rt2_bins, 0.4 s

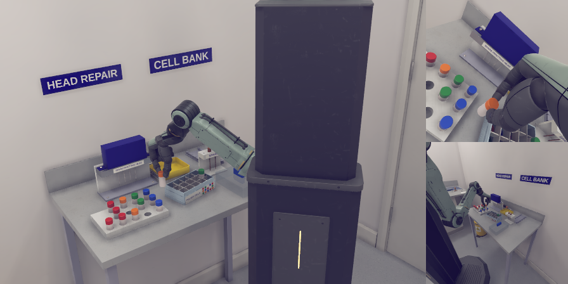R 187 480 133, 0 1 -100, 58 82 0, 7, tips 19 37 148, 21 74 150, 8 53 77, -14 51 69. Base. Camera -1081 -27 821, 89 23 -40, 23 -97 -4

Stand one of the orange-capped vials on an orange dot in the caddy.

0 192 72 128 127 129 32 255 128 128 128 128 128 128 128 129 127 128 129 127 128 128 128
